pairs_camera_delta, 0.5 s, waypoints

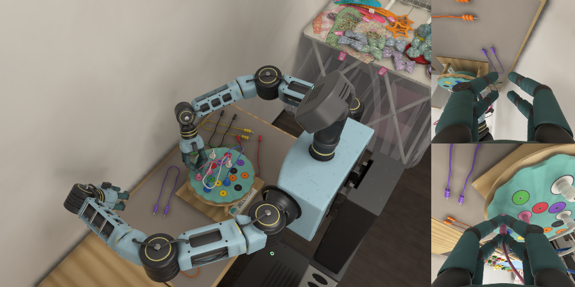R -70 88 1452, 16 87 47, 92 -30 24, 0, tips 19 -4 131, 19 6 132, -19 5 132, -19 -5 132. L -320 175 1303, 26 10 96, -89 -35 28, 14, tips 19 15 131, 19 -15 131, -19 -15 131, -19 15 131. Base. Camera 1360, 0 -61 -79

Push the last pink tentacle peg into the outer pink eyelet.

R: position x=-1 y=+7 z=+16 rotation rx=+5.0 ry=-1.7 rz=+1.4 thumb thumb_x=+0 thumb_y=+20 thumb_z=-12 index index_x=+0 index_y=-30 index_z=-20 middle middle_x=+0 middle_y=-30 middle_z=-19 ring ring_x=+0 ring_y=+29 ring_z=-19 | L: position x=+0 y=+0 z=+0 rotation rx=-0.1 ry=+0.0 rz=+0.0 grip=-1 thumb thumb_x=+0 thumb_y=+0 thumb_z=+0 index index_x=+0 index_y=+1 index_z=+0 middle middle_x=+0 middle_y=+0 middle_z=+0 ring ring_x=+0 ring_y=+0 ring_z=+0 | base forward=+0 left=+0 turn_left=+0.0
